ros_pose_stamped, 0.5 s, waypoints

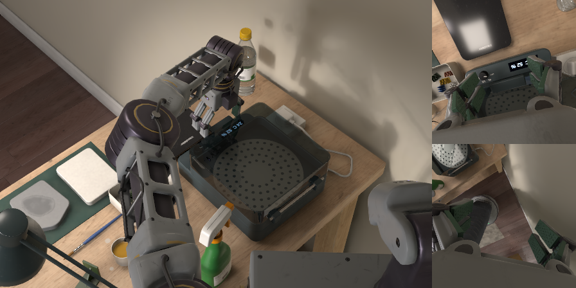R 504 -270 1378, 0 0 -100, 0 -100 0, 112. L 779 227 1013, 9 8 -99, 68 -73 0, 92. Camera -297 175 2197, 64 3 -77, 3 -100 -1
right_pose: {position: {x: 0.5037, y: -0.2701, z: 1.3780}, orientation: {x: 1.000, y: -0.001, z: -0.001, w: 0.000}}
right_gripper: {position: 0.1119}
left_pose: {position: {x: 0.7790, y: 0.2270, z: 1.0134}, orientation: {x: -0.929, y: -0.366, z: -0.058, w: 0.021}}
left_gripper: {position: 0.0920}

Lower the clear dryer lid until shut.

right_pose: {position: {x: 0.5023, y: -0.2719, z: 1.3784}, orientation: {x: 1.000, y: -0.001, z: 0.000, w: 0.000}}
left_pose: {position: {x: 0.7716, y: 0.2205, z: 1.0529}, orientation: {x: -0.929, y: -0.365, z: -0.061, w: 0.021}}
